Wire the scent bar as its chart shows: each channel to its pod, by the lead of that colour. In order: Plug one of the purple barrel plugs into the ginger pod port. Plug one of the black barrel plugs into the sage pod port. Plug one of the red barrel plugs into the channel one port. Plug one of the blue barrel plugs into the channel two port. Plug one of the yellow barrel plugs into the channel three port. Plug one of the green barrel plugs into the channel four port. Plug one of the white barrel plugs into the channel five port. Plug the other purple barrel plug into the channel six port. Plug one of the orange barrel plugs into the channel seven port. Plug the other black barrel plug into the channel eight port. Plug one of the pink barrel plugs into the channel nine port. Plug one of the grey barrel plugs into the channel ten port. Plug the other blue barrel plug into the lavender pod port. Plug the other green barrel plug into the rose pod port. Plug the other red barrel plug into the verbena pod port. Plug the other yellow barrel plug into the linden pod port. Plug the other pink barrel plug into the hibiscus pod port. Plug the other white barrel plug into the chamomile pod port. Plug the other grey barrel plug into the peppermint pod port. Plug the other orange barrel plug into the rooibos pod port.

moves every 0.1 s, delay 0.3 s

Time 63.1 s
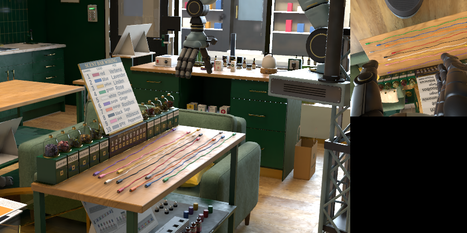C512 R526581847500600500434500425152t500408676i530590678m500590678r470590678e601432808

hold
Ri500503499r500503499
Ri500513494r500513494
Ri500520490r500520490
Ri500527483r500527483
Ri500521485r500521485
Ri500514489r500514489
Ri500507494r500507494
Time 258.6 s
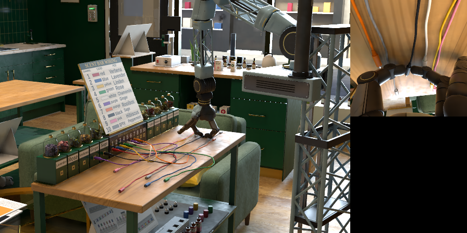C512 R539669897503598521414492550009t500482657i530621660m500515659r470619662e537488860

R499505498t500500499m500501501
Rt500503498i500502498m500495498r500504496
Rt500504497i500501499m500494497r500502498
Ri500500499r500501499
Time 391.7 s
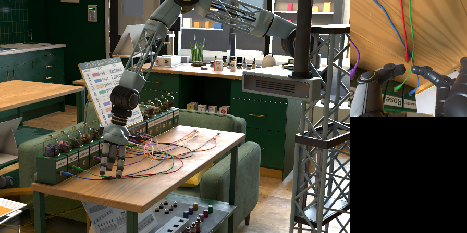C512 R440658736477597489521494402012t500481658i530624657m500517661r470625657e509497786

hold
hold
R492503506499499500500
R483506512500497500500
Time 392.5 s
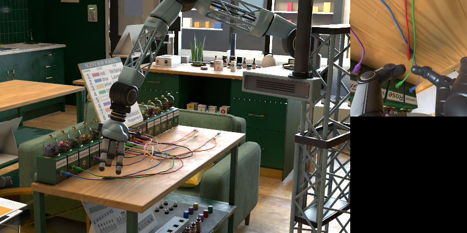C512 R437657739478597489523494403011t500481658i530624657m500516660r470625657e508500793

R495524503
R499517501500499501500
R501509499
R502503497
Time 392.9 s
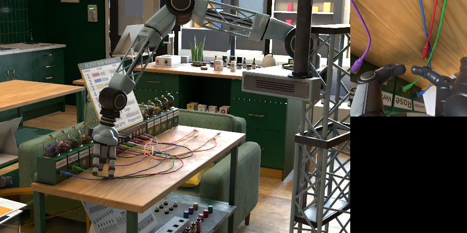C512 R429666744480597486530493405011t500481658i530624657m500516660r470625657e505513801

R502500492
R504500488
R505500485
R506500484
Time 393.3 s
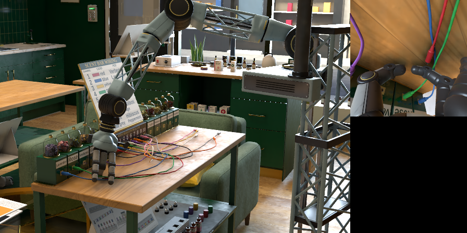C512 R429669744479597486530493405011t500481658i530624657m500516660r470625657e504514799

R507500484
R507500485m500501500
R508500489
R510501492
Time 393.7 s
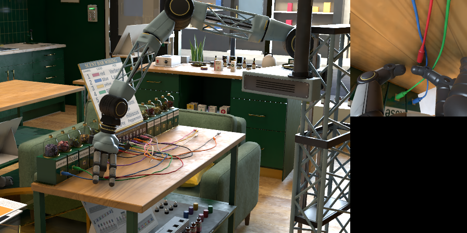C512 R430669739479597486530493405011t500481658i530624657m500516660r470625657e504514795

R512501497
R513501502m500501501
R513500505
R514500505t500500499
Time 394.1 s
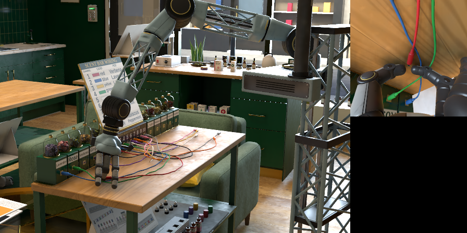C512 R433669734479597486530493405011t500482658i530624657m500516660r470625657e505512790

R514500505
R513500505m500499500
R510500505t500500501
R507501504
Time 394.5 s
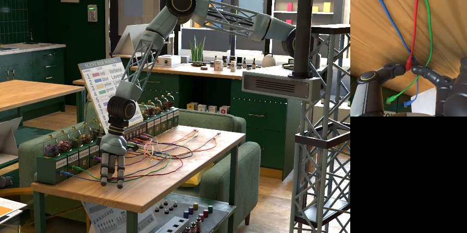C512 R439669735479597486531493405012t500482658i530624657m500517660r470625657e506507788

R503502502
R502504500m500500499
hold
Rt500499501
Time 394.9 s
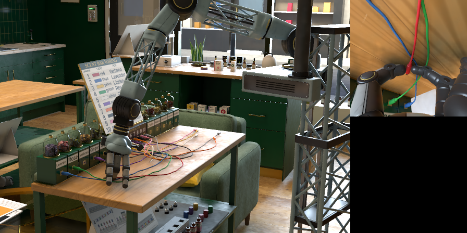C512 R443669737479597486531493405011t500482657i530624657m500516660r470625657e507505787

Rt500498501
hold
Rt500498502m500501501
hold
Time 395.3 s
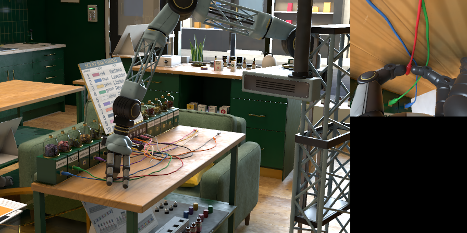C512 R443669737479597486531493405010t500483657i530624657m500516659r470625657e507505787

R501502500t500495502m500504501
R501499500t500494503
R501498500m500504501
Rt500495503m500503501
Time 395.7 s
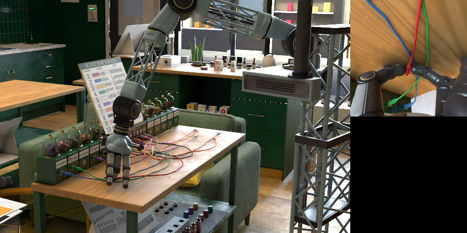C512 R443669737479597486531493405010t500482657i530624657m500516659r470625657e507505787

R502500501
R503500501
R505501501t500498501
R504501501m500499500
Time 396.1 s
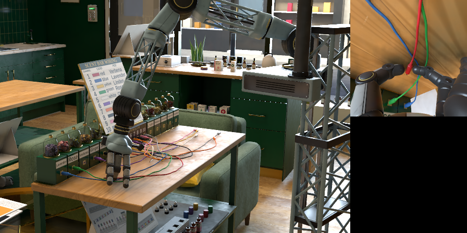C512 R443669737479597486531493405019t500478659i530624657m500520660r470625657e507505787

R503503501t500499500
R501505500
R501505500t500500501m500499499
Rt500501501
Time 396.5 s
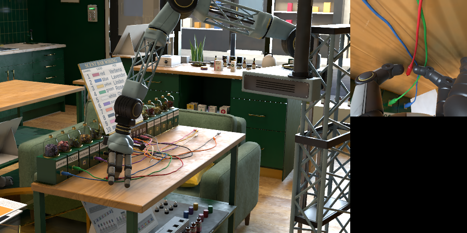C512 R444669737479597486530493405020t500477659i530624657m500520661r470625657e507504786

Rm500498500
Rt500501501
hold
Rt500501501
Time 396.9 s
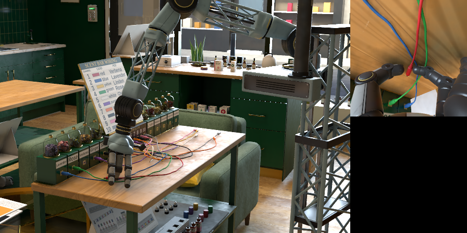C512 R444669737479597486531493405019t500478658i530624657m500519660r470625657e507504786

R501505500500501500500m500498500
R501505498500507500500t500504500m500495500
R501504496500512500500t500504500
R501504496500510500500t500504500m500495500
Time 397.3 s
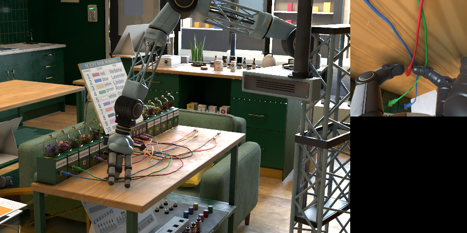C512 R444669737479597486530493405017t500479658i530624657m500519660r470625657e507504785

Rt500503501m500496501
Rt500503501m500497501
Rt500498501m500500501
Rt500505497i500498502m500490495r500498502
